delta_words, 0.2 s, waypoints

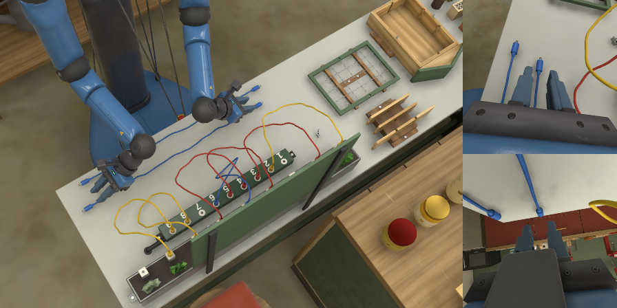R -313 1564 488, -62 64 -45, 58 0 -82, 26. L 140 1562 801, 64 64 43, 56 0 -83, 26. Base. Camera 1620, 5 93 37, 100 -6 0

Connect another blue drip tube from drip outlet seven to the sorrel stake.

R left 22 down 12 near 16 tipright 1 L right 19 down 12 away 13 tipnear 1 B499500500
